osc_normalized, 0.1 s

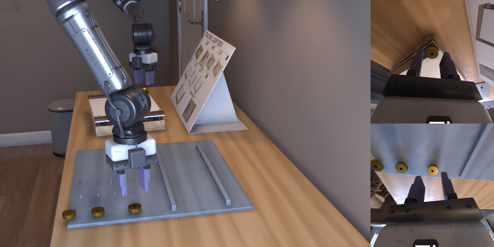R 199 -710 71, 0 0 -100, 96 27 0, 38. L 293 125 101, 0 0 -100, 73 -68 0, 39. Base. Camera 167 -1682 521, 14 94 -31, 99 -16 -3

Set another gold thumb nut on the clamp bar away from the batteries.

[0.000, 0.000, -0.044, 0.000, 0.000, 0.000, 0.19, 0.000, 0.000, 0.000, 0.000, 0.000, 0.000, 0.16, 0.000, 0.000, 0.000]
